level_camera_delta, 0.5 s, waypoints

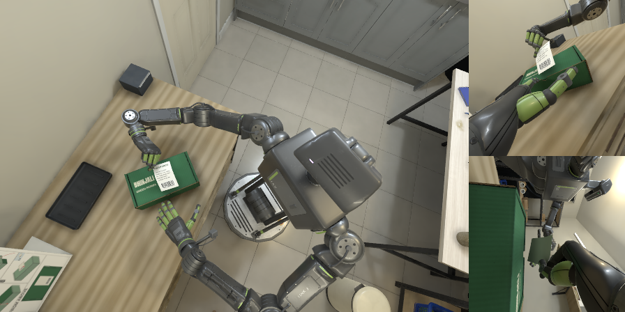R -267 882 226, -9 45 -89, 88 -38 -28, 0, tips 32 58 114, 19 38 119, 6 46 62, -10 43 56, -22 42 50. L -134 959 28, -6 97 23, 66 21 -72, 75, tips 110 -58 60, 27 -144 96, 4 -153 102, -18 -145 97, -40 -123 85. Base. Camera 1885, 8 94 32, 100 -9 0

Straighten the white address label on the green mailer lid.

R494510500497486508501t487506497i503486491m500500500r500499500l500500500 L537494536500497500499t500499499i500500501m500500500l500500500 B500500500
